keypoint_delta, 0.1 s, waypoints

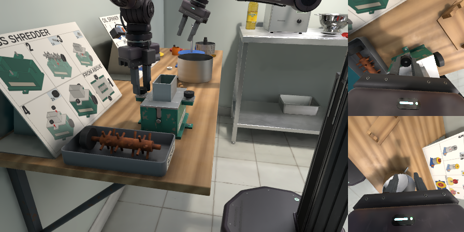R 45 147 1065, -37 93 5, -79 -34 52, 42. L -91 240 685, 0 100 1, 65 -1 76, 29. Base. Camera 351, 0 43 90, 100 -1 0

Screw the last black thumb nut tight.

R498498500503501500503502500 L499500500508500508494500491 B500501500
